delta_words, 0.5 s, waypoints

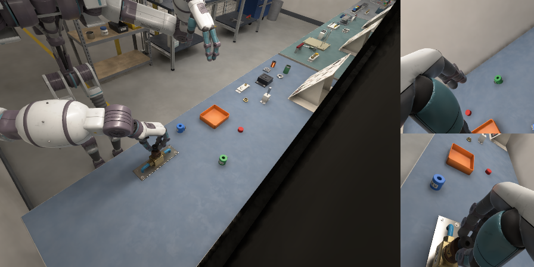R -131 679 508, 0 100 -1, 83 1 55, 17, tips 22 37 153, 34 75 155, 9 75 154. L 32 380 797, 0 100 0, -68 0 73, 119, tips 21 14 152, 30 -130 154, 6 -130 154. Camera 804, 7 75 66, 100 -9 0

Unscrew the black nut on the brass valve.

R right 1 near 1 tipaway 1 ccw 51 tipleft 1 close 15t498510498i499494498m499496499 L near 1
